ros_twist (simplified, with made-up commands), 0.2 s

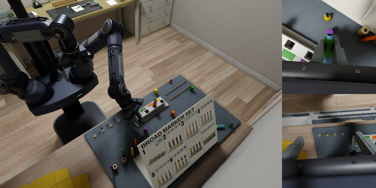R 371 70 1187, 0 0 -100, 0 100 0, 110. L 629 214 944, 47 22 -86, 42 -91 0, 19. Base. Camera 963 -64 1726, -47 40 -78, 63 77 2

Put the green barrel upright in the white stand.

right_twist: {linear: {x: 0.000, y: 0.000, z: 0.000}, angular: {x: 0.00, y: 0.00, z: 0.00}}
right_gripper: {position: 0.110}
left_twist: {linear: {x: -0.039, y: 0.087, z: 0.092}, angular: {x: 0.48, y: -0.86, z: 0.31}}
left_gripper: {position: 0.017}
cmd_vel: {linear: {x: 0.000, y: 0.000}, angular: {z: 0.00}}
